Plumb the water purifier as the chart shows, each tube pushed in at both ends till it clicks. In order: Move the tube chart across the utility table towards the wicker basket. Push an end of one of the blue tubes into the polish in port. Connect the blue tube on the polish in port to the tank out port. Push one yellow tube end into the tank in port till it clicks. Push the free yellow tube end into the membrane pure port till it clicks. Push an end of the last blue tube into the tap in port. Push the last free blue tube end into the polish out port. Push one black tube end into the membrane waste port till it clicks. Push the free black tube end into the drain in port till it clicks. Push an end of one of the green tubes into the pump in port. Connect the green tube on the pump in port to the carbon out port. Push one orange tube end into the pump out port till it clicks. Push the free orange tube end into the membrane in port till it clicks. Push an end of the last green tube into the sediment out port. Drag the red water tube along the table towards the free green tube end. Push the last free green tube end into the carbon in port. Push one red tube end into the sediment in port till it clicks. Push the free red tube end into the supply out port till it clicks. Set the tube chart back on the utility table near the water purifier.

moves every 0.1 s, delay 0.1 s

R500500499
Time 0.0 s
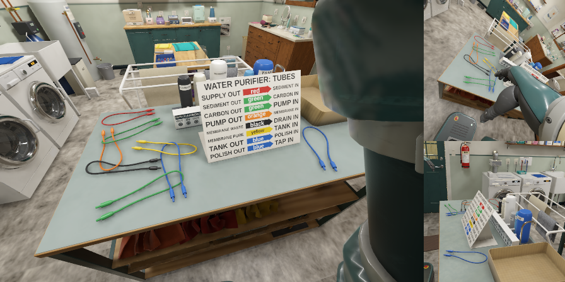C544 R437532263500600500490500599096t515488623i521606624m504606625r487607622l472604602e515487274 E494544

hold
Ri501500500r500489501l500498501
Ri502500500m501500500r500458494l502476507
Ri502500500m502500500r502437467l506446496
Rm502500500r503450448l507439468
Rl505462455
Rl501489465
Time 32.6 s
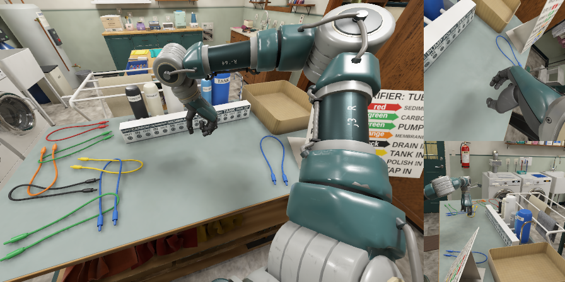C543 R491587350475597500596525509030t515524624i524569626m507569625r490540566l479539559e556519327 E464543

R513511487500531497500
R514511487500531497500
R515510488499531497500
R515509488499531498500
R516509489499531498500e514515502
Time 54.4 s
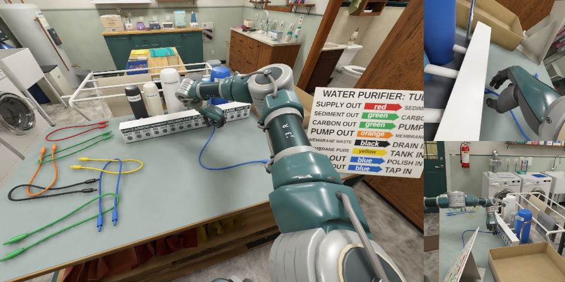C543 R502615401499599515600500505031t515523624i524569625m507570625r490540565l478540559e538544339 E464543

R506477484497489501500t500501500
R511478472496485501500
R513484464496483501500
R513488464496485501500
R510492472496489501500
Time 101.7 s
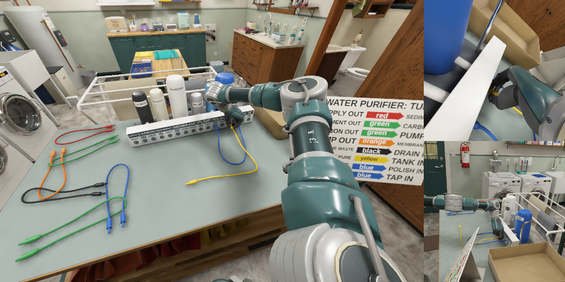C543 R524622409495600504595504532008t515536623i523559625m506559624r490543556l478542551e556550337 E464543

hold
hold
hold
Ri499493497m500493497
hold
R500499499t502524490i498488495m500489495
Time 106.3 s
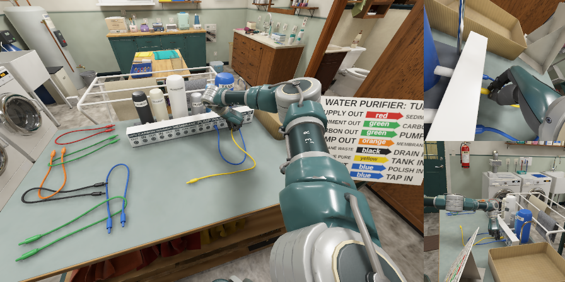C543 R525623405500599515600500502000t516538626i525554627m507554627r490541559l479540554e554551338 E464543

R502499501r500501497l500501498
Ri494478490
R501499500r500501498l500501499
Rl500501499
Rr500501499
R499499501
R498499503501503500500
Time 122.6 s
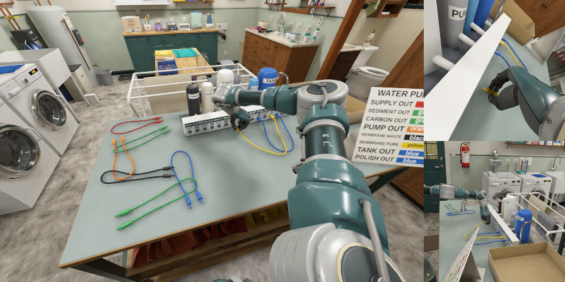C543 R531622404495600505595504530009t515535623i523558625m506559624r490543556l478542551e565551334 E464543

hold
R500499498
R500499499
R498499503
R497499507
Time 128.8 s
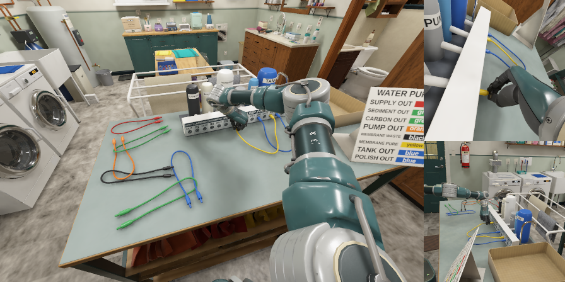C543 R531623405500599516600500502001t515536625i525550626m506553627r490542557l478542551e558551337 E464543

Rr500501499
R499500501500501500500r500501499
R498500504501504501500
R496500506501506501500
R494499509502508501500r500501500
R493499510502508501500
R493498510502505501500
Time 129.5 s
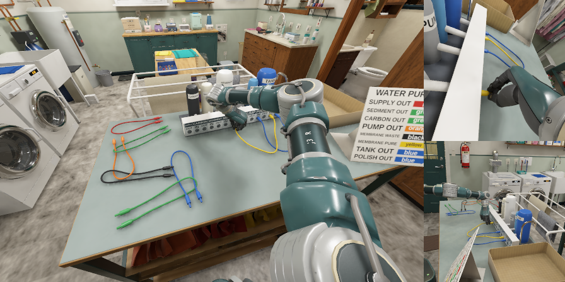C543 R530623407501599516600501491000t515536625i525550626m506553626r490543556l478542551e553552340 E464543

R493498509
R494498507
R495499506
R496498505
hold
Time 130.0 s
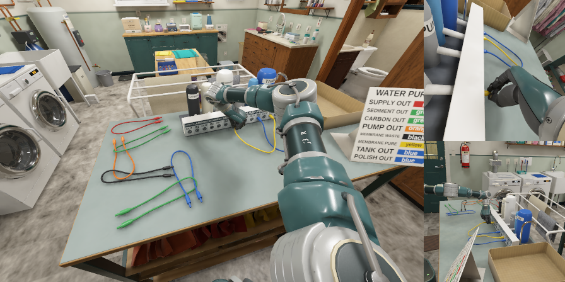C543 R530622408501599516599501489000t515536625i525550626m506553626r490543556l478542551e552552339 E464543

R496498506
R496498505
R495498505
R494498505t504535484i494484493m499483491
R493498504t504529487i495487494m499486492
R493499504501499500500t503525491i495489496m500488494r500499501l501499501
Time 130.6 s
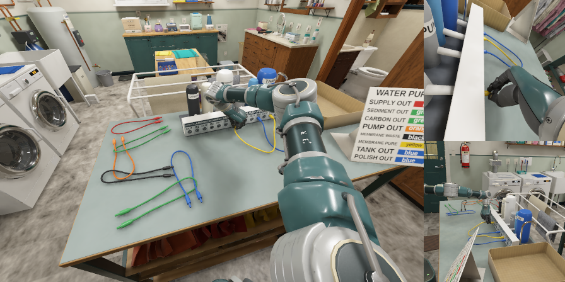C543 R529622408501599516599501489000t514537625i525550626m504553626r490543556l478542551e552552339 E464543

R496501502500494500500t503520493i496491496m501490495r500499502l501499502
R501502500500489500500t503513496i499491497m501493497r500499503l501499503
R503502498500489500500t501511497i499491497m499493498r500499503l500499503
R503502497499492500500r500499503l500499503
R501502498t501513496r500499503
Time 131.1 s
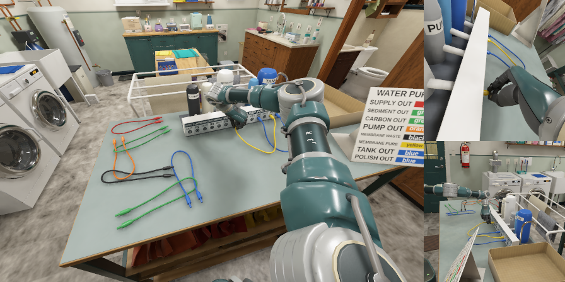C543 R531622407499599516600500502001t515536626i525550626m506553627r490541560l478540555e557551337 E464543

hold
hold
R499501500501501500500t501513496l501500501
R498501500t501507498i499500500m500499498r500500501
R498501500500501500500t500497499i500510501m501509499r500500502l500500502
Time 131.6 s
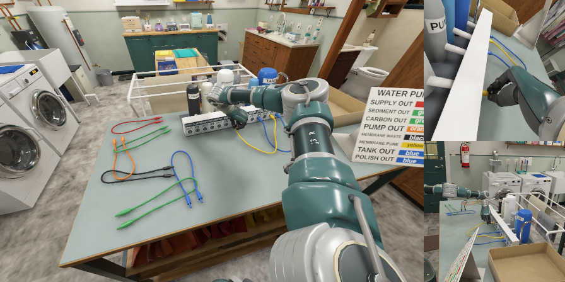C543 R531622407499599516600500502001t515536626i525550626m506553627r490541562l479540556e557551337 E464543

R498501499t500489499i500516500m500515498r500499503l500499502
Rt501487499i500518500m500514499r500500502l500500502
R499498496i499516499r500500502l500500502
R501487492499495500500t500496500i499507499m500503500
R504478487498490501500
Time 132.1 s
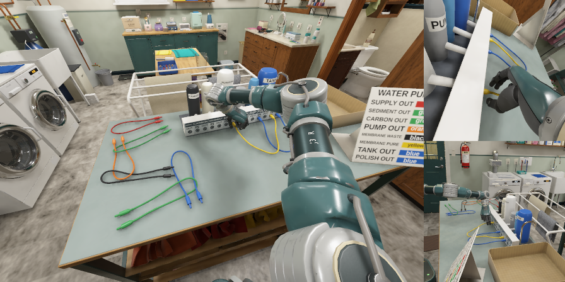C543 R530619405499599514600500506032t515523624i523570626m506570625r490540566l478539560e559550336 E464543

R509477476496485501500t500501500
R513482466495483501500t500501500i500499500
R513487463496484501500
R511491468497487501500
R506495481
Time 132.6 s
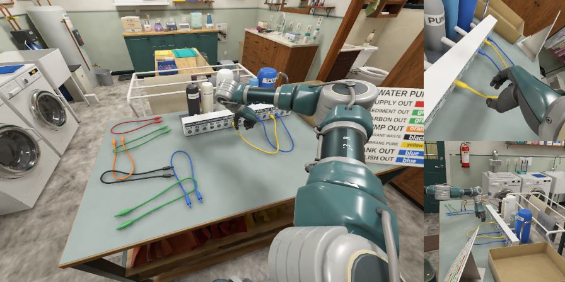C543 R536612391494600508595503530030t515524625i523569626m506569625r490540566l478539560e578549327 E464543

R501498492498497500500
R498500498499499500500
R499500499
hold
hold
hold
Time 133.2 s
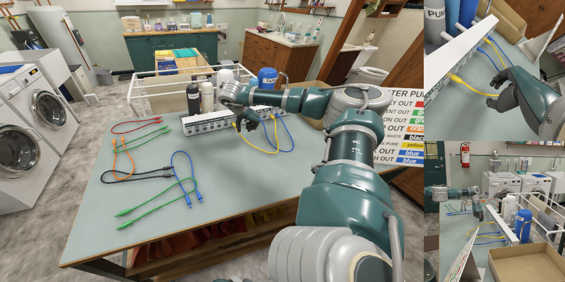C543 R536612389494600506594504533030t515524625i523569626m506569625r490540566l478539560e580549326 E464543

hold
B494504494
B484511482
B471521468
B462529457
B454535449
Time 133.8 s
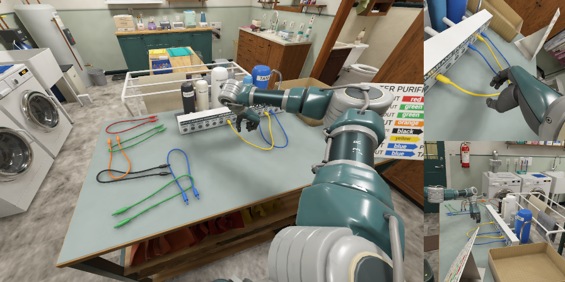C543 R536612388494600506594504533030t515524625i523569626m506569625r490540566l478539560e580549324 E464543

B450538444
B449539443
B451538444
B456535449
B463529457
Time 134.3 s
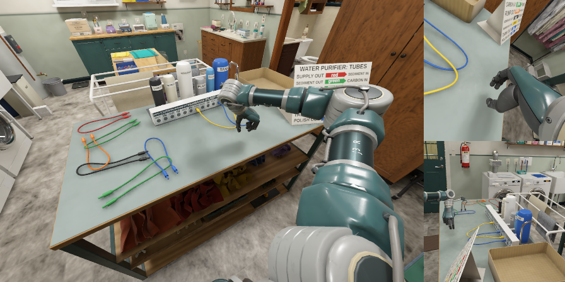C543 R536611389494600506594504533030t515524625i523569626m506569625r490540566l478539560e579549327 E464543

B472522467
B482513479
hold
hold
hold
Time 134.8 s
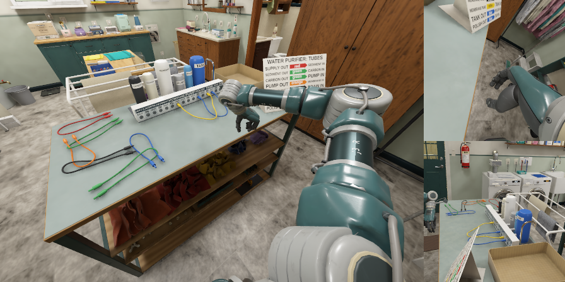C543 R536612390494600506594504533030t515524625i523569626m506569625r490540566l478539560e580549327 E464543

hold
hold
hold
hold
hold
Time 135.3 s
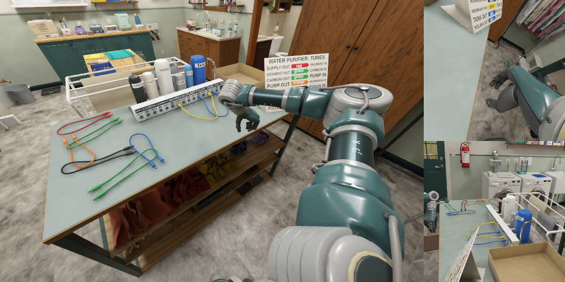C543 R536611389494600506594504533030t515524625i523569626m506569625r490540566l478539560e580549326 E464543

hold
hold
R497499498500501500500
R485499494500507500500
R471500489501515501500
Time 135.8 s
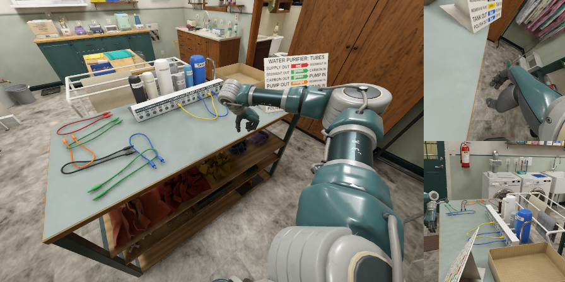C543 R534612388494600506596504529030t515524625i523569626m506569625r490540566l478539560e577549327 E464543

R460501486501523502500
R455501484501529503500
R456501484500531504500
R459501485500531504500
R462500486500531503500e463499511
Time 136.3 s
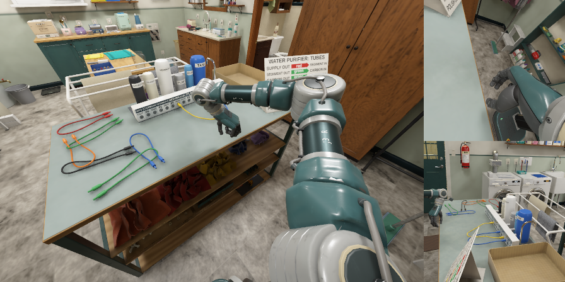C543 R513613381493599511598509480030t515524625i523569626m506569625r490540566l478539560e558548336 E464543

R463500487499531503500e462494509
R465500488499532501500e462495507
R466500489498532500500
R467501489498531500500
R468501489498531501500
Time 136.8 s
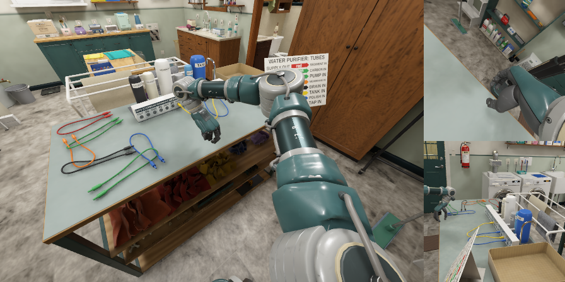C543 R493614375499599511567509427030t515524625i523569626m506569625r490540566l478539560e540547340 E464543

R468501488499531502500
R468500488499531503500
R468500489499531502500
R468501489498531501500
R466501489497531501500
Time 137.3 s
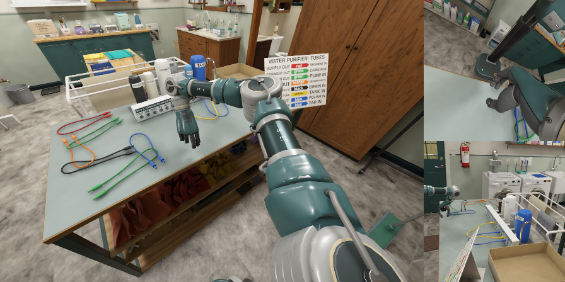C543 R478614370502600509523508403030t515524625i523569626m506569625r490540566l478539560e531551341 E464543

R465501488496531500500
R464501488496531499500
R462501487496531499500
R460501486497531499500
R457501486498531500500
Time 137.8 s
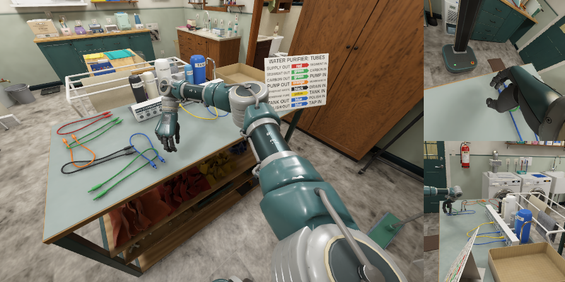C543 R458615364506600499467501406030t515524625i523569626m506569625r490540566l478539560e524555340 E464543

R454501485499531500500
R453502484500529500500
R457502484500522501500
R466501487500514501500
R481500492
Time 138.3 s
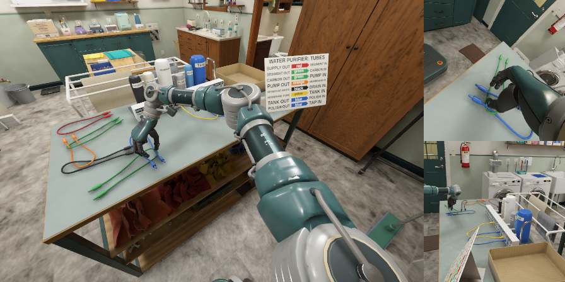C543 R436616356505600495430500428030t515524625i523569626m506569625r490540566l478539560e519555340 E464543

hold
R500500499
hold
hold
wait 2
R506507493t500506500i500494500m500495500
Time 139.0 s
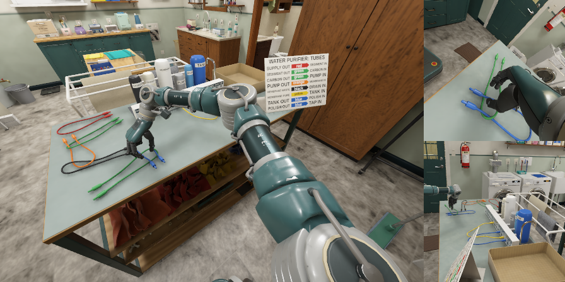C543 R435616356504600495429500429030t515524625i523569626m506569625r490540566l478539560e518555340 E464543

R511515489
R513519489500499500500t500505500m500495500
R510518491t500504499i500497499m500498499
R505517494t501510497i500494498m500495498r500500498l500500498
R502515496t500501500i501500500m500499500r499500500l501500500
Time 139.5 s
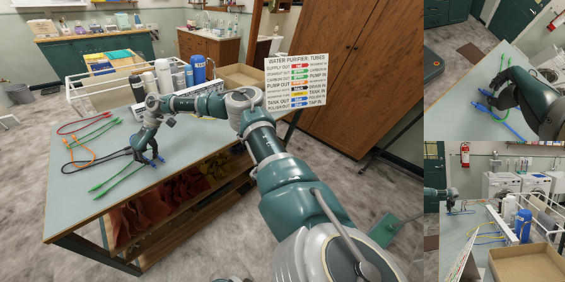C543 R439625352504600495430500428014t515533624i523561625m506563624r490540566l478539559e524559341 E464543

R500513498t500498501i500502501
R500510499i500503501r500500501l500500501
R500505499
Rt500498500
R500502499m500501501
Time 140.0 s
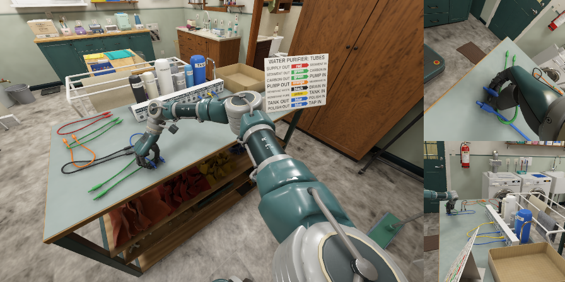C543 R439629352504600495430500428015t515532624i524563625m506562625r490540566l478539560e523561341 E464543

Rt500502500i500497500m500499501
Rt500503501i500495500m500496501
Ri500495500
Rt500505500i500494500m500495500
Rt499503499i500498500m500499500
Rt500510497i499495498m500497498r500500499l501500499
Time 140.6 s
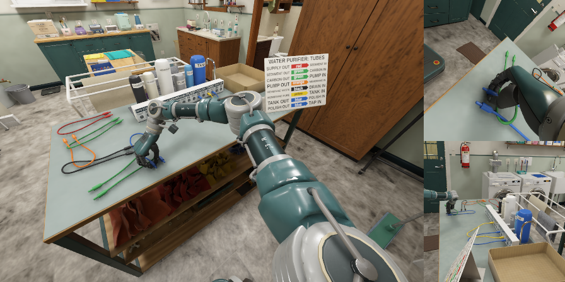C543 R439628352504600495430499428011t516533625i524558626m506559626r490540566l478539560e523561341 E464543

Rt501518494i498492497m499493497r500500497l501500497
Rt501522492i498490496m499491496
Rr500500497l501500497
Rt502521492i498489496m500491496r500500497l501500498
Rl500500498
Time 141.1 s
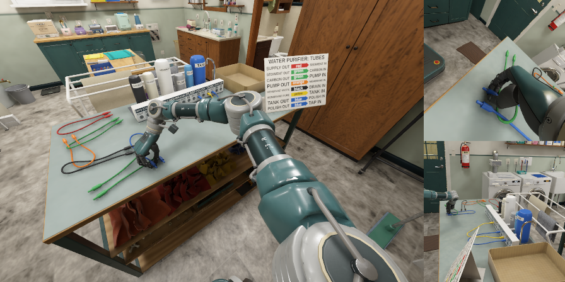C543 R439628352504600495430500429008t516535625i524558626m506558625r490540561l479539556e523560341 E464543

Rr500500497l500500498
hold
R501501497r500501497l500501498
R505495492
R511487486
R517482481r499501498l500501498
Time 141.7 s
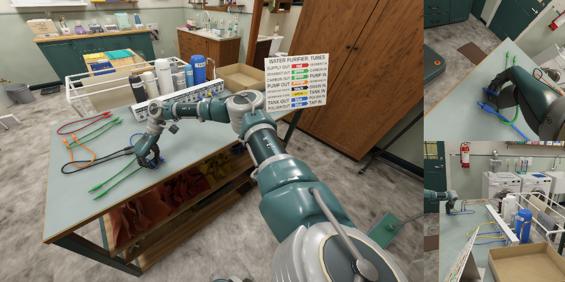C543 R442626350505600495430500428008t516535624i524558626m507559625r490541558l479540553e527559341 E464543

R520482477
R522484474
R522483474r500502499l500501499e528485498
R522481475
R520477476
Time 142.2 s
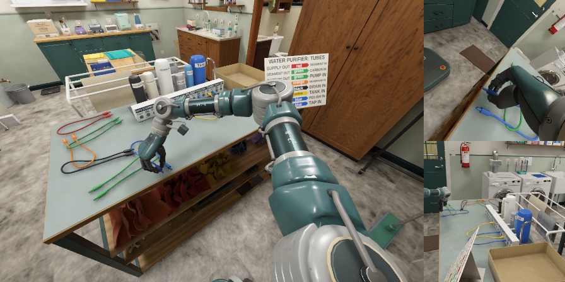C543 R453618338504600496430500429008t516535624i524558626m507559625r490543556l478542551e543551340 E464543

R519473477
R517470479
R516468482
R514466485500499500500
R511462492500495500500
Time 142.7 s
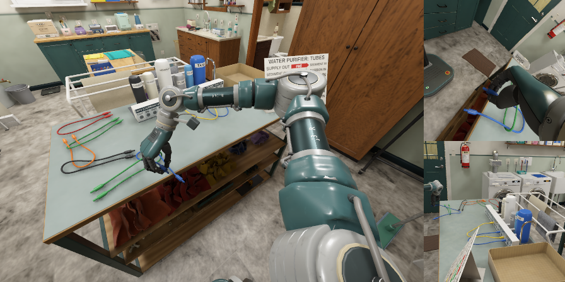C543 R462602329504600496430500428008t516535624i524558626m507559625r490543556l478542550e554545337 E464543

R507459499500491500500
R501457508499488500500
R497457514500486499500
R494457517500485499500
R494458518500485500500
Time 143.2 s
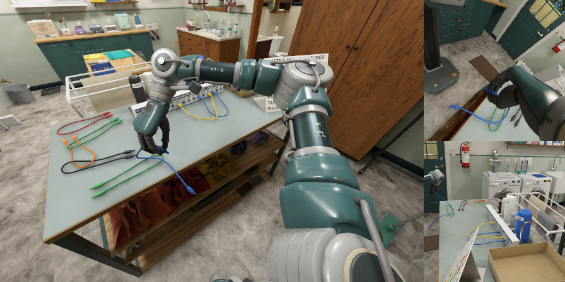C543 R462578334505600497450500414008t516535624i524558626m507559625r490543556l478542550e548538337 E464543

R494458519500486500500
R494458519501486500500e467482498
R494458518501485500500e464481496
R494459518501485500500
R495464515500487499500
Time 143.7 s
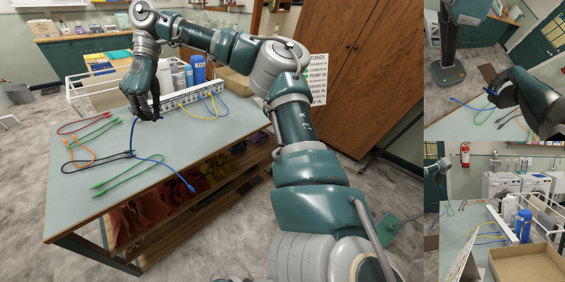C543 R459556345505600498474500404008t516535624i524558626m507559625r490543556l478542550e531529336 E464543

R496471512500490499500e468481490
R498483507e481483491
R499493501501498500500
hold
hold
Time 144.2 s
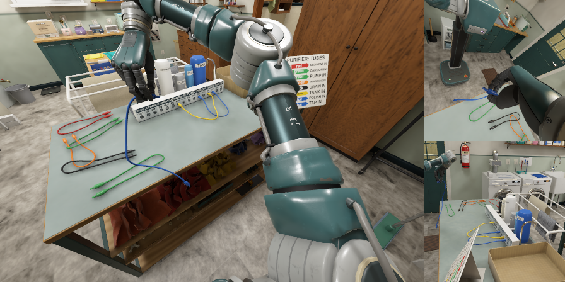C543 R458550348506600498481500402008t516535624i524558626m507559625r490543556l478542550e523524333 E464543

hold
hold
hold
R499500497
hold
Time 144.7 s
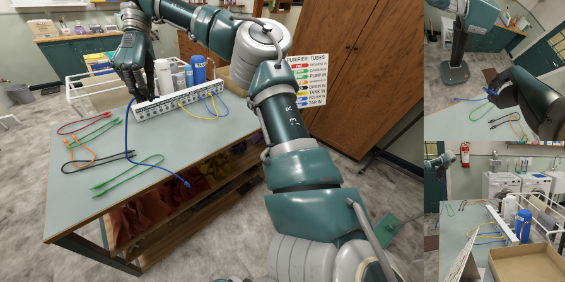C543 R458551348506600499481500402008t516535624i524558626m507559625r490543556l478542550e523524333 E464543

hold
hold
B500499501
B501495504
B503488508
B505481513
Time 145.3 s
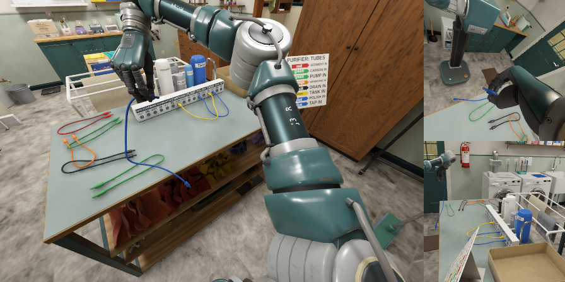C543 R458551348506600499481500402008t516535624i524558626m507559625r490543556l478542550e523524334 E464543

B506475517
B507470522
B508465526
B510461529
B511456531
